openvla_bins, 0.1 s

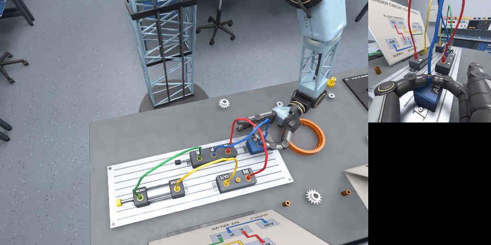R 284 72 778, -75 65 -14, -64 -65 40, 5, tips 0 -16 158, 30 102 174, 0 12 161, -30 95 176. Base. Camera 781, -2 -51 -86

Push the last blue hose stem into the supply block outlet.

128 128 128 128 128 128 0 128 128 128 128 128 128 128 128 128 128 128 128 128 128 128
